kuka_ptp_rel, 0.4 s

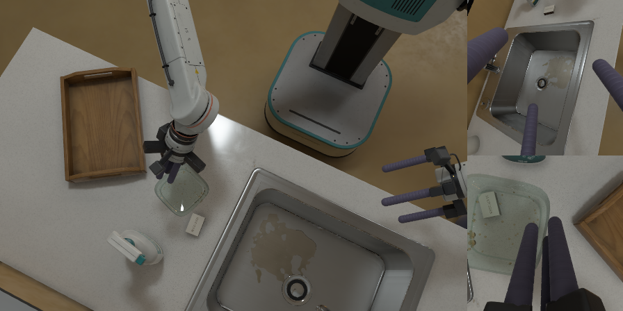R joints 112 50 64 95 53 73 -10, 765 -311 125, 54 -12 -83, 52 -73 44, 17. L joints 143 70 44 121 113 36 -47, 609 172 266, 50 -67 -55, -86 -42 -28, 116. Torso joints 761. Camera 869 -84 1158, -21 -9 -97, -44 90 1

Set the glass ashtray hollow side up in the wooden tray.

R: PTP_REL {A1 1.34, A2 10.07, A3 -1.34, A4 1.78, A5 -0.18, A6 0.68, A7 0.00}
R: GRIP(7.4)
